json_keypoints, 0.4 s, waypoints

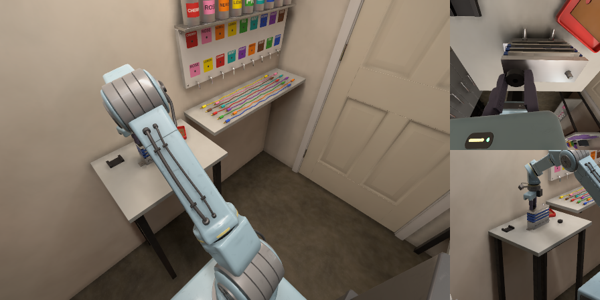R 656 -71 123, 0 0 -100, 23 -97 0, 28. Base. Camera -2 127 635, 52 -50 -69, -70 -72 0
{"arm": {"points": [655.3, -71.6, 242.7, 650.0, -47.8, 122.7, 661.2, -95.0, 122.7]}, "base": [0.0, 0.0, 0.000]}

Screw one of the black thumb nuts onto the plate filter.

{"arm": {"points": [645.6, -69.4, 240.6, 650.5, -60.4, 120.6, 641.6, -78.3, 120.6]}, "base": [0.1, 0.0, 0.000]}
